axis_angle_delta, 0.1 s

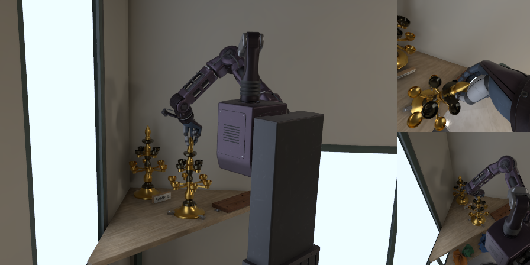R 460 -121 311, 0 0 -100, 25 -97 0, 20, tips 11 23 104, 20 55 105, 4 56 105, -9 36 47, -18 35 43. Base. Camera -804 1033 704, 71 -68 -20, -69 -73 2

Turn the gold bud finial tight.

position: -0.1 0.0 0.1; rotation: 0.01 0.01 1.00 6.5; gripper: 0.8; thumb: -0.1 -0.1 0.0; index: 0.1 0.1 0.0; middle: 0.0 0.1 0.0; ring: 0.0 0.0 0.0; little: 0.0 0.0 0.0
base: 0.0 0.0 0.0
